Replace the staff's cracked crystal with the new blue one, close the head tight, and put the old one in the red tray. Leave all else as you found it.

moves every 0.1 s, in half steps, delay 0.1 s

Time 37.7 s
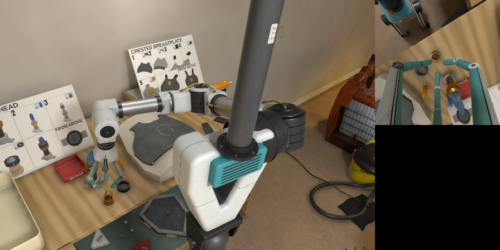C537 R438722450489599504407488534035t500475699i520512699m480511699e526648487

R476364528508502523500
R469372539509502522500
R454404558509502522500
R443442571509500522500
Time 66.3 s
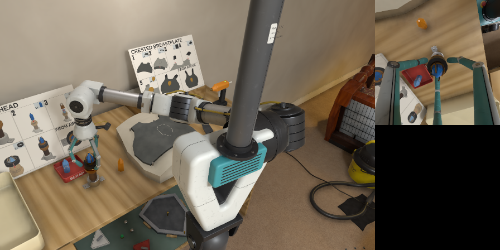C537 R419721472500600500486500401060t500464699i531518700m468518700e509651473

R501500497500362500500
R499498498500362500500
R499498498499362498500
R499498498500364500500
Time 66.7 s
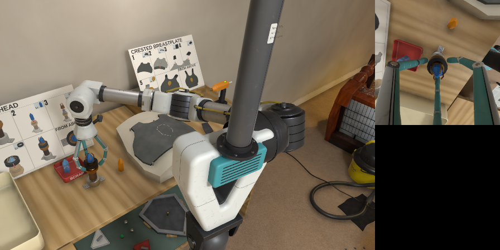C537 R419722472500600500561500421060t500464699i531518700m468518700e509649474

R500498496500364500500
R501498497500362500500e499492503
R501496497500362500500
R501498497500362500500
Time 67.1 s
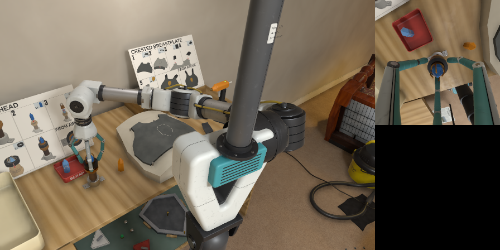C537 R419721472500600500599500489060t500464699i531518700m468518700e509647475

R501498497500362500500
R501498497500362500500
R499498498499362498500
R499498498499364498500
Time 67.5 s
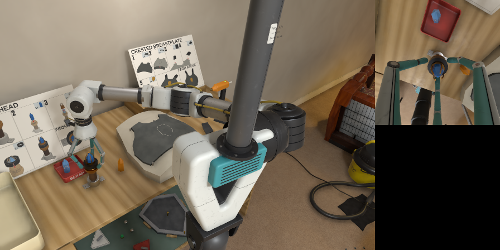C537 R419721472500600500577500564060t500464699i531518700m468518700e509645476

R499498498499362498500
R500498496500362500500e500498500
R501498497500362500500
R501498497500364500500
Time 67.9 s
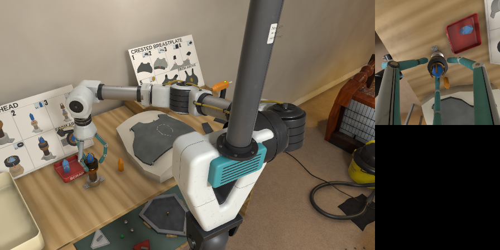C537 R419721472500600500507500600060t500464699i531518700m468518700e508643476

R499498498500364500500
R499498498499362498500
R501498497499370498500t500502501i497498500m503498500
R501500497499408498500t500504501i496497500m505497500
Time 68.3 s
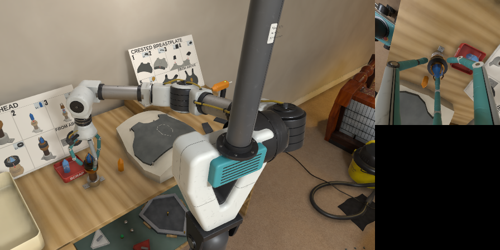C537 R419721472500600500434500575060t500464699i531518700m468518700e508642476

R500498496500450500500t500505500i496497500
R501498497500484500500t500506500i495498500m505497500
Rt500506500i499500500m501500500
Rt500505499i494496498m508497498
